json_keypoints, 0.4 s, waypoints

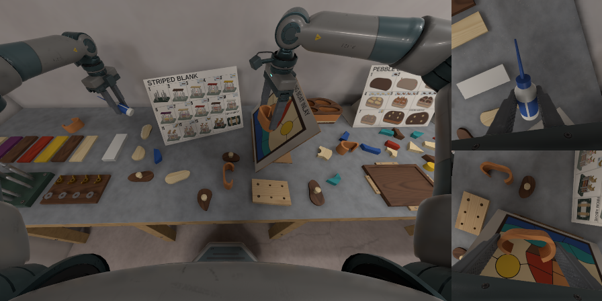R 581 -156 218, 0 0 -100, 99 14 0, 106. L 731 497 139, 0 0 -100, 97 -23 0, 37. Base. Head 0 52. Camera 132 1 580, 62 0 -79, 0 -100 0
{"right": {"points": [580.8, -156.9, 337.7, 518.5, -165.2, 217.6, 643.3, -147.7, 217.8]}, "left": {"points": [731.3, 497.1, 258.7, 758.4, 490.1, 138.6, 703.3, 503.3, 138.7]}, "base": [0.0, 0.0, 0.000], "head": [0.000, 0.902]}

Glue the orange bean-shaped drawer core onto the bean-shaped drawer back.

{"right": {"points": [580.8, -159.0, 337.7, 523.4, -166.5, 217.6, 638.4, -150.4, 217.8]}, "left": {"points": [731.3, 495.1, 260.7, 753.2, 489.3, 140.6, 708.5, 500.1, 140.7]}, "base": [0.0, 13.2, 0.001], "head": [-0.008, 0.899]}
